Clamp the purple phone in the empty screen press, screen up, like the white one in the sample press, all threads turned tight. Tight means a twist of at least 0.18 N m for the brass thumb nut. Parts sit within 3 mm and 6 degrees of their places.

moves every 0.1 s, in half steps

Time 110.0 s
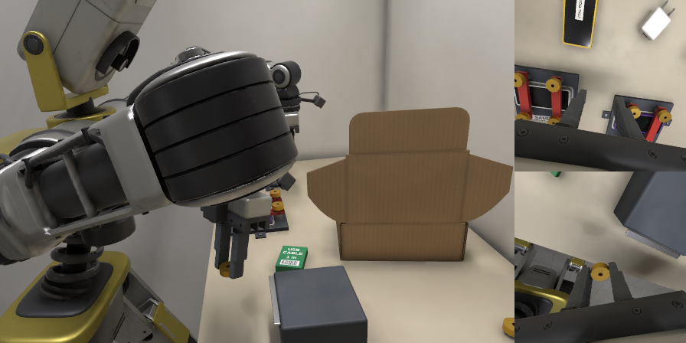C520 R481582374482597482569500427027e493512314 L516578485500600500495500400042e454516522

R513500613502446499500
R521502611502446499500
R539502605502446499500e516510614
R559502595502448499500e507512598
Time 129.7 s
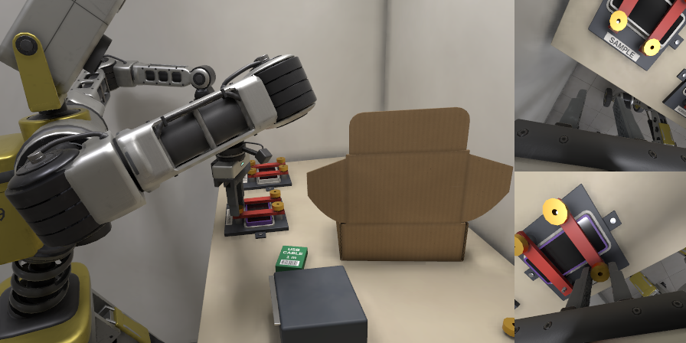C520 R480593444500600500459500409027e505517380 L461578515500600500537500407042e389516524

R500502500500610500500
R500500500500568500500
R500500500500526500500
hold
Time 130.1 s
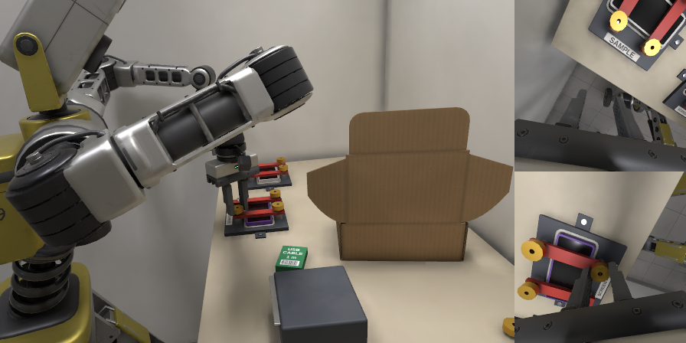C520 R480593445500600500418500443027e504514381 L461578515500600500537500407042e389516524

hold
R500500500500448500515
R500500500500398500500
R500500500500382500500
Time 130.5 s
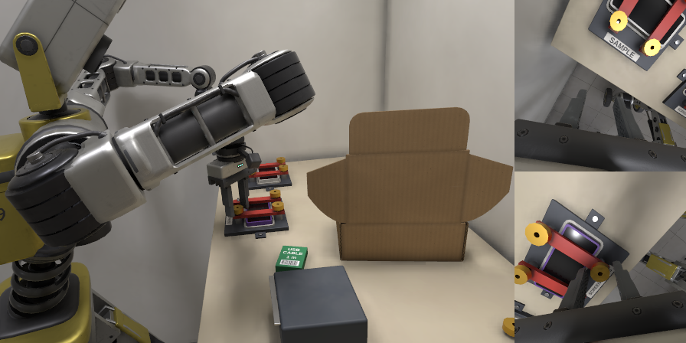C520 R480593444500600500445500417042e505516380 L461578515500600500537500407042e389516524

R501500502500382500500
R500500500500382500500
R502500499500382500500e503510498
R500502500500380500500
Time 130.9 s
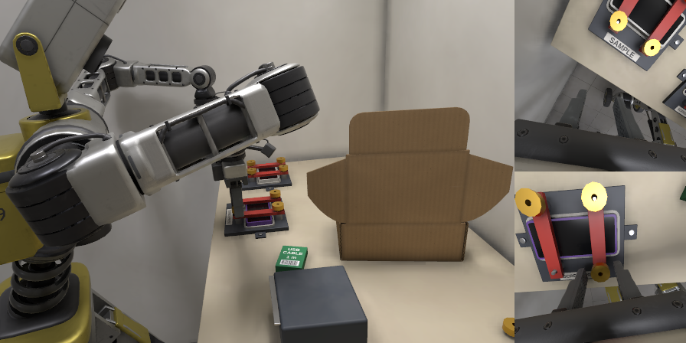C520 R480593444500600500530500405042e506520380 L461578515500600500537500407042e389516524

R500500500500380500500
R500500500500380500500
R500500500500382500500
R500500500500382500500
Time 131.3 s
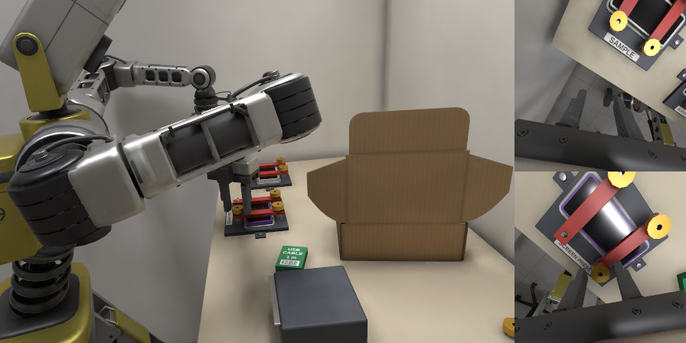C520 R480594445500600500593500464042e507523379 L461578515500600500537500407042e389516524

R500500500500380500500
R500500500500380500500
R500500500500382500500
R500500500498382501500
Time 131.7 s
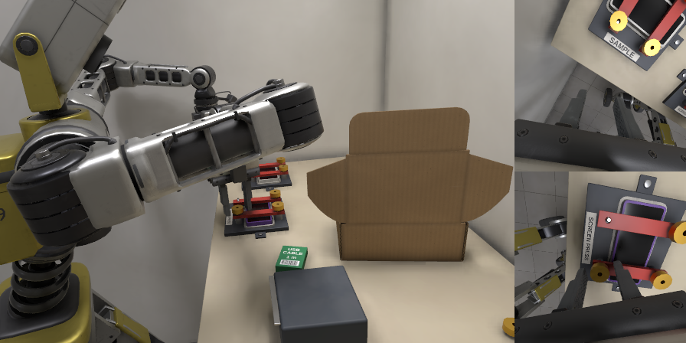C520 R480593445501600500586500551042e508526379 L461578515500600500537500407042e389516524

R500500500498380501500
R500500500500380500500e500502500
R500500500501382502500
R500500500500382500500
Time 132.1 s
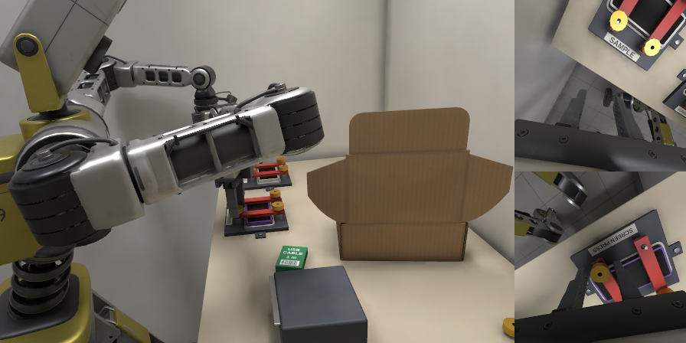C520 R480593445500600500514500599042e508528379 L461578515500600500537500407042e389516524

R500500500500380500500
R500500500500380500500
R500500500500382500500
R500500500498382501500
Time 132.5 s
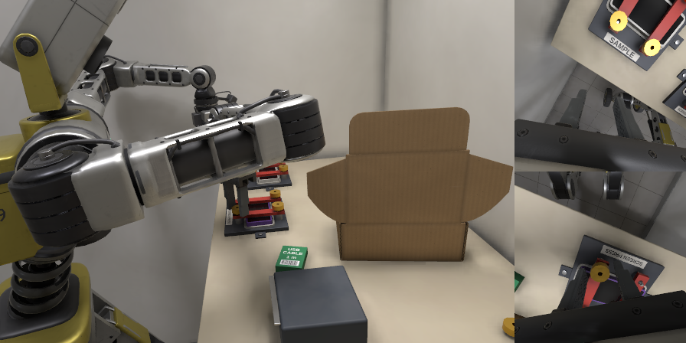C520 R480593445500600500432500573042e508530378 L461578515500600500537500407042e389516524

R500500500498396501477
R500502500500480500500
R500502500502570499500
R500502500500610500500e498486501
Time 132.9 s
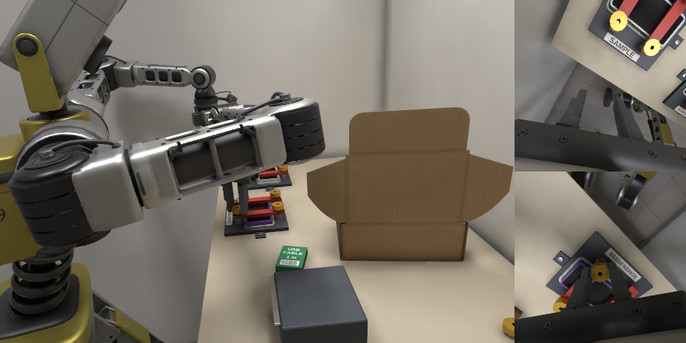C520 R480593445500600500414500552027e508531378 L461578515500600500537500407042e389516524

R500502500500618500500
R500502500500620500490
R500502500500620500500
R500502500500618500500
